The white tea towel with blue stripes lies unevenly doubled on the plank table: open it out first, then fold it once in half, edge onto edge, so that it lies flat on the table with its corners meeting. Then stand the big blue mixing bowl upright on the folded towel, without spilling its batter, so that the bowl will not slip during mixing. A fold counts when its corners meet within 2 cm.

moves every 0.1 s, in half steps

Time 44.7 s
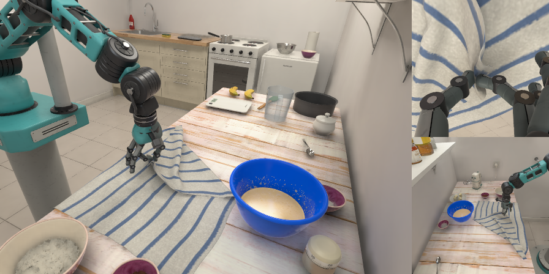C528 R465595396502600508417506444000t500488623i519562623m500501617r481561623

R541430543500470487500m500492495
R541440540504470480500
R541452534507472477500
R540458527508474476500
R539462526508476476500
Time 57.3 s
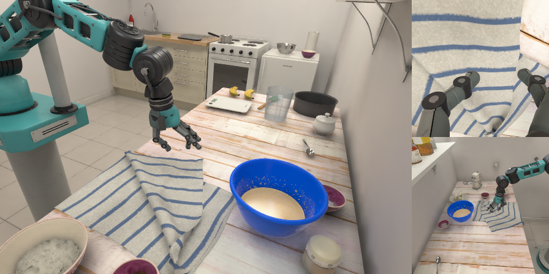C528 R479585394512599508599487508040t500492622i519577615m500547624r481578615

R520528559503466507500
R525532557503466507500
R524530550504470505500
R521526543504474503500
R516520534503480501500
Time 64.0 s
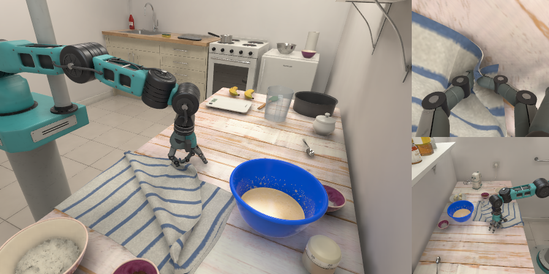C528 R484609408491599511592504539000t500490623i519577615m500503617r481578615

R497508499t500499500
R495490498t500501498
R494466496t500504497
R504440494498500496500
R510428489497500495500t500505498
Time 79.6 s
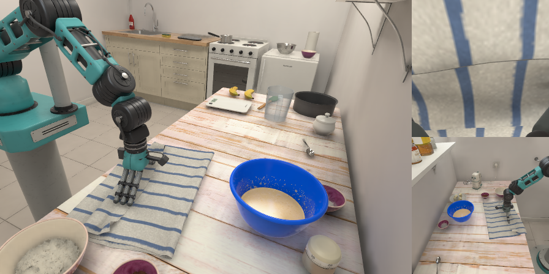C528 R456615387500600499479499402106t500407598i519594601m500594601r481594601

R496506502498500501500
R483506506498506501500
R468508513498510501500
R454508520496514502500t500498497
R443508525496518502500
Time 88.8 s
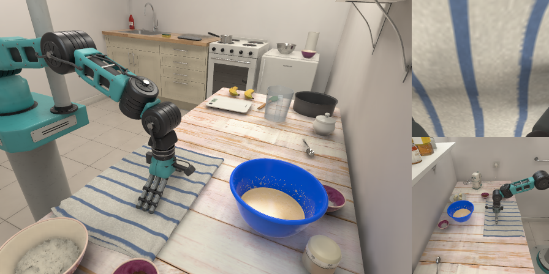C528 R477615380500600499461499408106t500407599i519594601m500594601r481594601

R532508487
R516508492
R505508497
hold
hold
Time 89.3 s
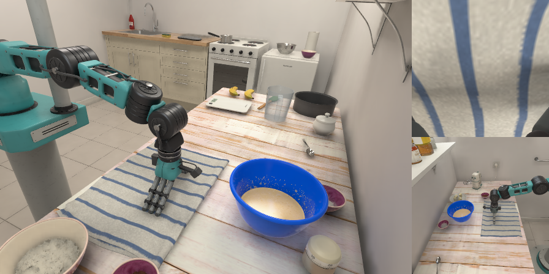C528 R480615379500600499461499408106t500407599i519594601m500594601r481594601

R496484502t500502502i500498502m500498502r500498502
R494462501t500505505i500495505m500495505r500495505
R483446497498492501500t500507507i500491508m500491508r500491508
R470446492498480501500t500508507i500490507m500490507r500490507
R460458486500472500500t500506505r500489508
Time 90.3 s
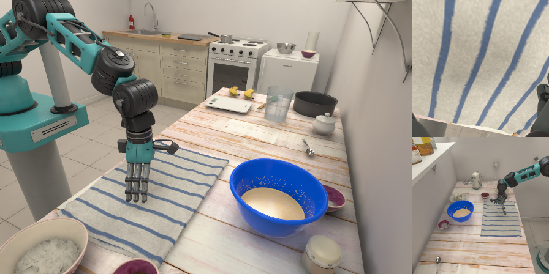C528 R462599373500600499502499400106t500410602i519574617m500573617r481568620

R453486481501466502500t500496495i500488507m500488507r500488503
R454486482500466500500i500488506m500488506r500488502
R454486482500464500500i500489503m500487503r500490500
R454486482498464501500i500490502m500489502r500490500
R455490480499466503500i500490500m500490500r500490500
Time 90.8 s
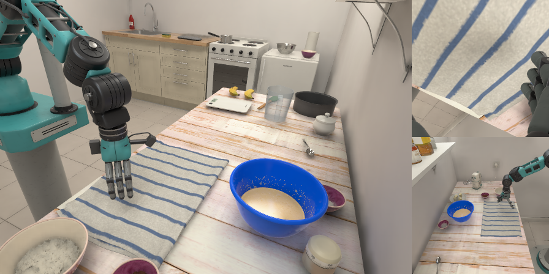C528 R449595369500600499535499406106t500408600i519557623m500556623r481551623

R459496480501466502500i500490500m500491500r500489500
R459502480500466500500i500489500m500490500r500495500
R459504480500466500500i500490500m500490500r500495500
R461502479501466502500t500507507i500495501m500495501r500494500
R461504479501466502500t500500501i500499500m500500499r500499500
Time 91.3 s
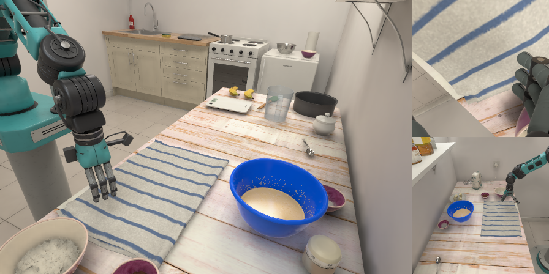C528 R438596363499600499564500423106t500410602i519544624m500544624r481541623

R461504479500466500500t500503503i500498500m500499500r500499500
R459502480500466500500t500504503m500498499r500501500
R461502479498466501500t500507507m500497500
R461504479498466501500t500510509
R464504482501470502500t500509508i500499500
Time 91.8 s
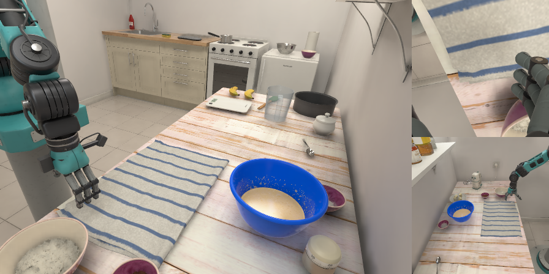C528 R427597357499600499585500447106t500417609i519543623m500542623r481541623

R471502485501474502500t500506504
R479502488500480500500
R485500492500486500500
R491500495
hold
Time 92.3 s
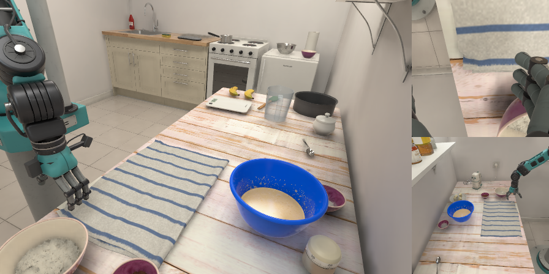C528 R422597355499600499592500460106t500421612i519542623m500542623r481541623

R500502500500500500500t500503502
Rt500506505
Rt500509507
Rt500511508
Rt500513507
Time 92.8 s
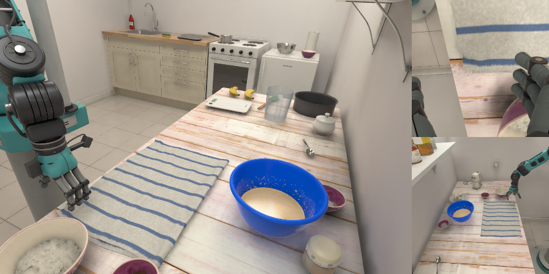C528 R422597355499600499592500460098t500429618i519542623m500542623r481541623

Rt500514505
Rt500514503
Rt500513501
Rt500512500
Rt500512499
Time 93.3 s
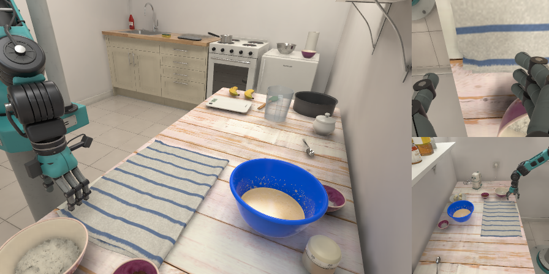C528 R422597355499600499592500460079t500448622i519542623m500542623r481541623

Rt500509500i500498500m500498500r500498500
Rt500519500i500490500m500490500r500491500
R506490504499500498500t500501500i500499500m500499500r500499500
R520472508499500494500t500501499i500498500m500498500r500497500
R538458515497500488500t500500499i500497500m500498500r500498500
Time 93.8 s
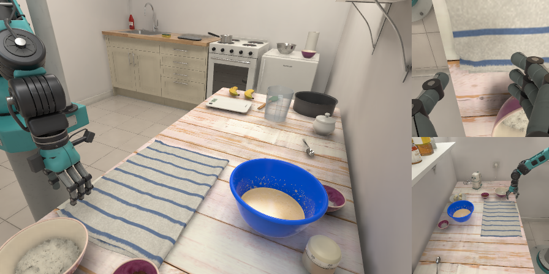C528 R425593356503600498591497460066t500457622i519538623m500538623r481537623

R557454521494500483500t500503499
R570456526492498479500t500505500r500497500
R584464526491500476500t500505500m500498500
R591470527491500476500t500505500
R593472528491500476500t500507500i500496500m500496500r500496500
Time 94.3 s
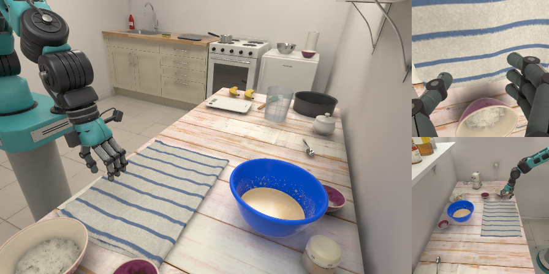C528 R448583363523597490589475461057t500462622i519534623m500535623r481534623

R593472528490500474500t500517498i500491499m500490499r500490499
R592474529490500474500t500501500i500501500m500500499r500501500
R593472528490500474500i500503500m500503500r500503500
R591474527491500476500
R593476526491500476500
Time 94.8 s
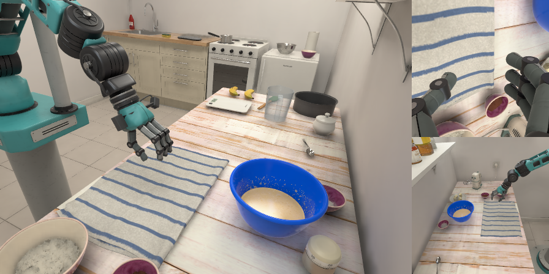C528 R474575370545587480580451465053t500466622i519534623m500534623r481534623

R595484521491500476500m500501500
R596494516490500474500
R598504510490500474500
R591510505490500478500
R581514503490500480500
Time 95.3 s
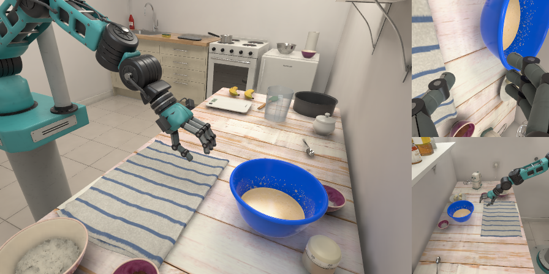C528 R501575373562573472567432471055t500465622i519534623m500534623r481534623

R568510503494498483500
R552508502496500487500
R534506501496500491500
hold
hold
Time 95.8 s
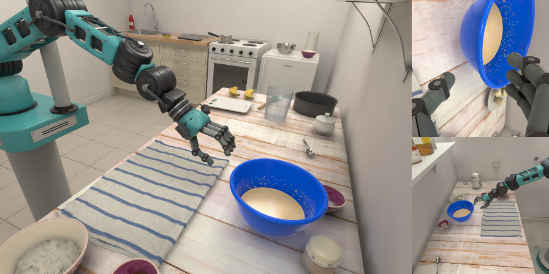C528 R511577373568567470561425474055t500465622i519534623m500534623r481534623

hold
R513516494t500501500i500499500m500499500r500499500
R523532489t500505500i500495500m500495500r500495500
R530542488
R533544486t500505500i500495500m500495500r500495500
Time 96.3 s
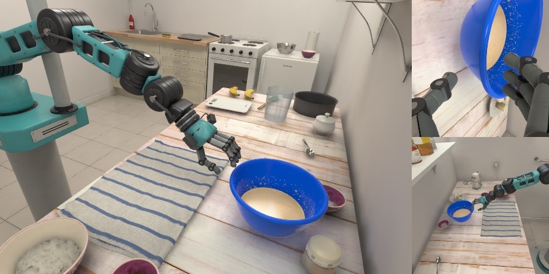C528 R516584370568567470561426474048t500468622i519530623m500531623r481531623

R533546486t500504500i500498500m500498500r500498500
R529544486t500514497i500493499m500493499r500493499
R520534490t500501500i500499500m500499500r500499500
R514526493t500510498i500494499m500494499r500494499
R510512497t500496501i500501500m500501500r500501500
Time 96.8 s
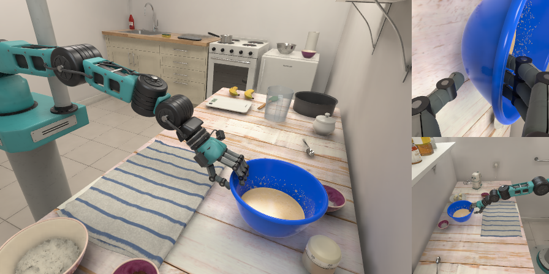C528 R522593368568567470561426473035t500476621i519526623m500526623r481526623

hold
R500500500
hold
Rt500502500i500499500m500499500r500499500
Rt500505500i500495500m500496500r500496500
hold
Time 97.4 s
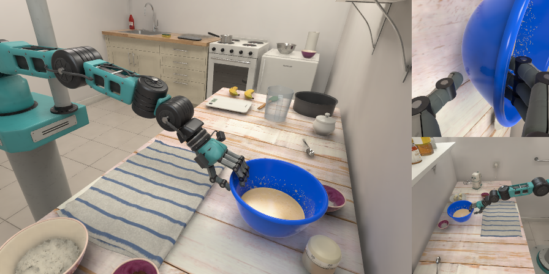C528 R522593368568567470561426474036t500474622i519525623m500525623r481525623

Rt500505500m500496500r500496500
Rt500505500i500496500m500496500r500496500
Rt500505500i500496500m500496500r500496500
Rt500505500i500496500m500496500r500496500
Rt500505500i500496500m500496500r500496500
Rt500505500i500496500m500496500r500496500
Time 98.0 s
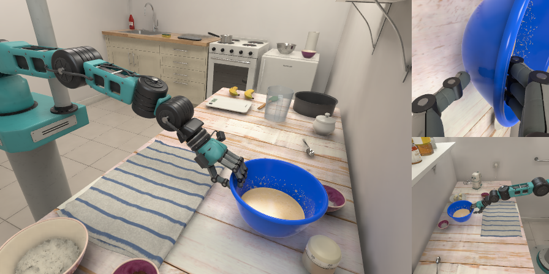C528 R522593368568567470561425474022t500482622i519518623m500519623r481519623

Rt500505500i500496500r500496500
Rt500505500i500496500m500496500r500496500
Rt500505500i500496500r500496500
Rt500505500i500496500m500496500r500496500
Rt500505500i500496500m500496500r500496500
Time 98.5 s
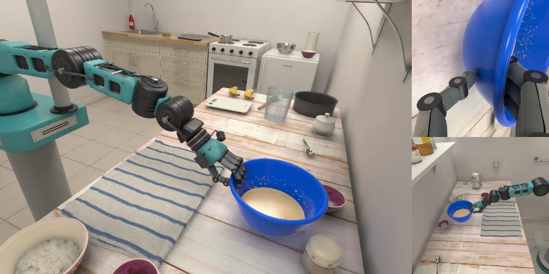C528 R522593368568567470561425474011t500488622i519513623m500514623r481513623

Rt500505500i500496500r500496500
Rt500505500i500501500m500496500r500496500
Rt500505500i500501500m500496500r500501500
Rt500499500
Rt500499500m500499501
Rt500512494i500493498m500495498r500492498
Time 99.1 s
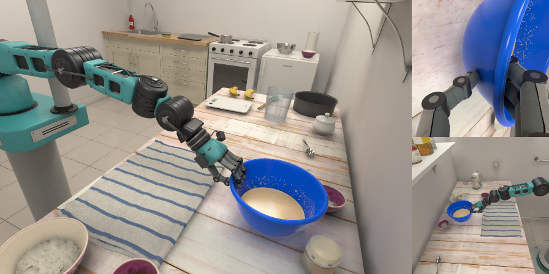C528 R522593368568567470561426474005t500491622i519514623m500510623r481513623

Rt500523486i500487495m500489495r500486495
Rt500530478i500482492m500484492r500482492
Rt500527480
Rt500525481i500483492r500483492
Rt500525482
hold
Rt500525483m500485492
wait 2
R502496499
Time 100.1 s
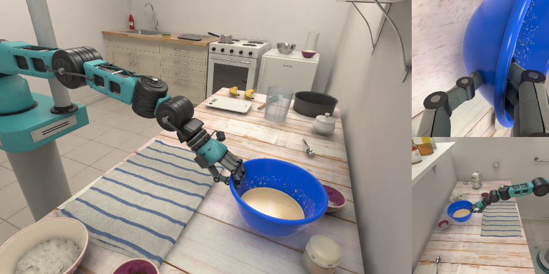C528 R522594368568567470562426473000t500496620i519511623m500509622r481511623

R504496498
hold
hold
hold
R498484501
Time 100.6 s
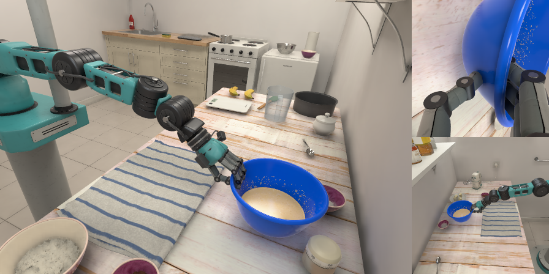C528 R523593367568567471562426473000t500496620i519511623m500509622r481511623

R493468503
R481452507
R469448510t500525483r500482491
R448462516
R432486524499502498500
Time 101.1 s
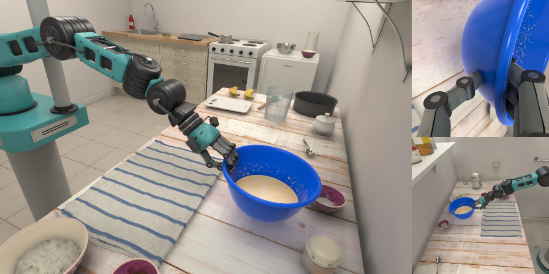C528 R515584370568567471562426473000t500496620i519511623m500509622r481511623

R424496526
R422498527
R422498527
R424498527
R424498526
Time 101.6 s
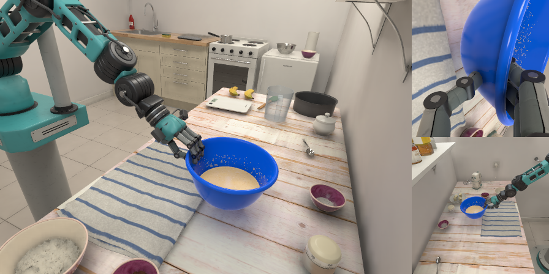C528 R493583378567568470562426473000t500496620i519511623m500509622r481511623

R424498526
R422498527498502496500
R424498526
R426500527
R424500527t500524484r500481491
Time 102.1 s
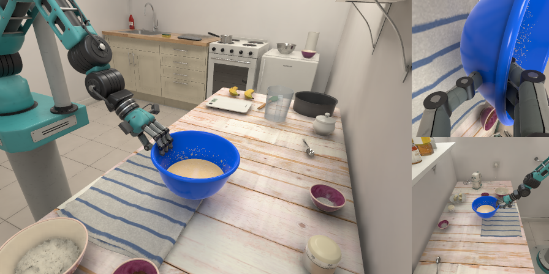C528 R472583386567567469561426472000t500496620i519511623m500509622r481511623

R422498527
R424498526
R425504525
R429510523
R444526518
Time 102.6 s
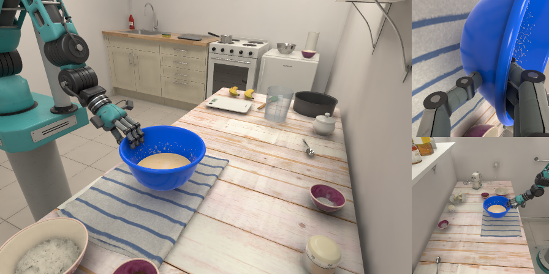C528 R451585393567568469562426472000t500495620i519511623m500509622r481511623

R468540511
R483540506
R491528504498502496500
R496512502
R498504501
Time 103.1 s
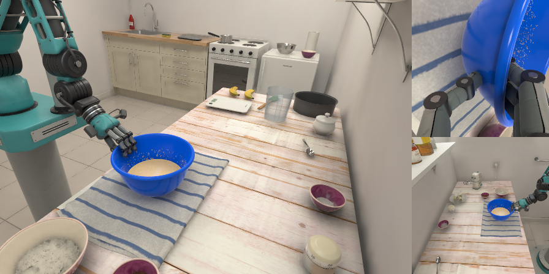C528 R446593395567567469561426472000t500496620i519511623m500509622r481511623

hold
hold
R500498500t500523485i500483492m500485493r500481490
hold
hold
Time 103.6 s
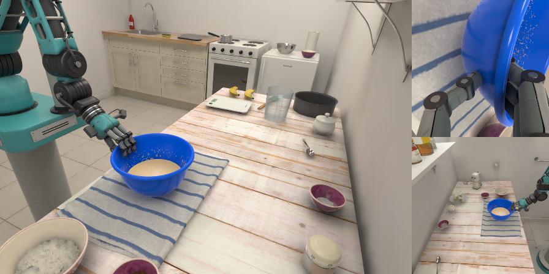C528 R446593395568567469561425472000t500496620i519511623m500509622r481511623

hold
R500502500500500500500t500520487i500486493m500487494r500483491
Rt500509496i500494498m500495498r500493497
Rt500499500i500501500m500501500r500501500
hold
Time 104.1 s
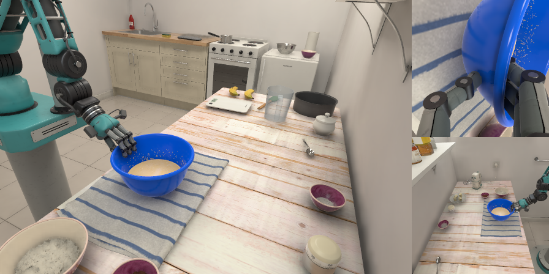C528 R446593395567567469561426472000t500494621i519511623m500509623r481511623

Rt500499500m500501500
R500500500i500500499r500500499
Rt500498500i500502500m500502500r500502500
Rt500492500i500506500m500506500r500506500
Rt500484501i500511500m500511500r500511500
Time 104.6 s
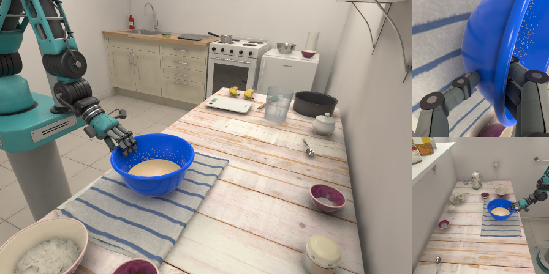C528 R446593395568567469561425472008t500490621i519516623m500513623r481516623

Rt500480500i500512500m500512500r500512500
Rt500484501i500511500m500511500r500511500
Rt500490500i500506500r500506500
Ri500502500r500502500
Rt500498500i500499500r500499500
hold
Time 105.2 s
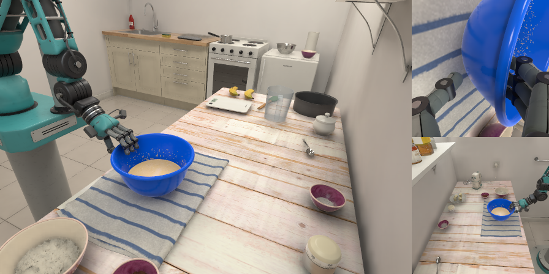C528 R446593395568567469561425472038t500473621i519526623m500526623r481526623

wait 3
R498502501
hold
hold
R488480503t500498500i500502500m500501500r500502500
R478458509t500495500i500505500m500505500r500505500
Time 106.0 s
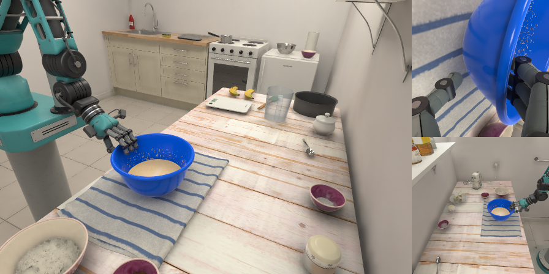C528 R445592396568567469561425472039t500473621i519526623m500526623r481526623

R465442515t500492500i500508500m500508500r500508500
R458432518t500489500i500511500m500511500r500511500
R451424519502500504500t500488500i500512500m500512500r500512500
R448418516504500509500t500487500i500513500m500512500r500512500
R457416507509500518500t500488500i500511500m500511500r500511500
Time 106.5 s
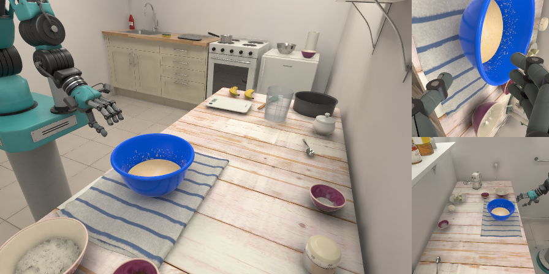C528 R433572400566569469563428471064t500461622i519539623m500539623r481539623

R464414499512498525500
R471422494513498527500
R475434494512500525500
R480448496508500521500
R485462496505500515500
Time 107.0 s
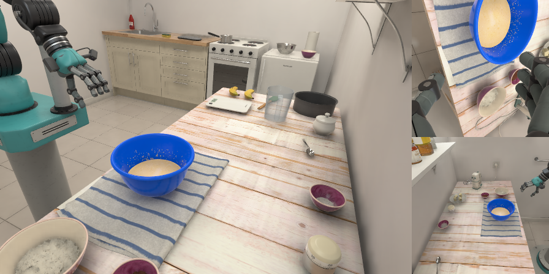C528 R425553400549584478577446465079t500453622i519546623m500546623r481546623

R492480497
hold
hold
hold
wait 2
R503502501
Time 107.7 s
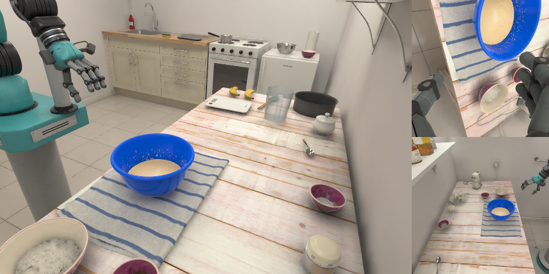C528 R424550400546586479578449464080t500452622i519546623m500547623r481547623

hold
hold
hold
hold
hold
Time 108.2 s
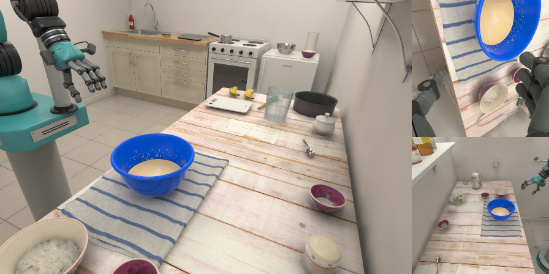C528 R424550400546586479578449464080t500452622i519546623m500547623r481547623

hold
hold
hold
